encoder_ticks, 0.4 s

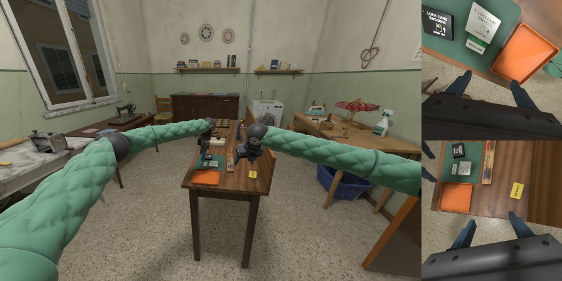R joints 87 39 -82 110 68 -80 53, 816 -67 987, 44 15 -89, 31 -95 0, 72. L joints 92 25 -94 65 86 -97 -34, 979 181 912, -7 20 -98, -96 -28 1, 85. Torso joints 589. Camera 158 12 1383, 91 12 -40, 13 -99 0
3038,2491,1119,3299,2816,1141,2653,72,3090,2330,974,2792,3028,943,1665,85,589

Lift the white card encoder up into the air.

3029,2443,1120,3249,2765,1191,2624,72,3065,2205,959,2610,2978,982,1459,85,587
